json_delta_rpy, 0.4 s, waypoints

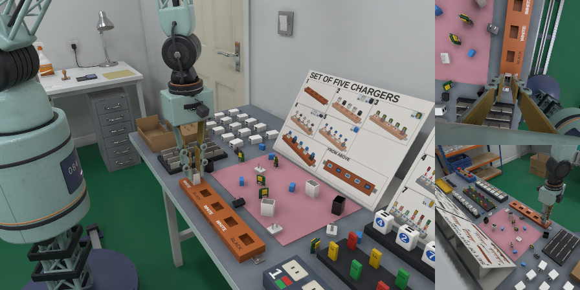R 527 -104 60, 0 0 -100, -91 -42 0, 21. Base. Camera 573 -895 536, 3 89 -45, 100 -6 -5

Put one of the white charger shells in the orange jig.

{"arm": {"position": {"x": 0.0, "y": 0.0, "z": -10.0}, "rotation": {"roll": 0.0, "pitch": 0.1, "yaw": 0.5}, "grip": 0.00}, "base": {"forward": -0.2, "left": 0.4, "turn_left": 0.0}}
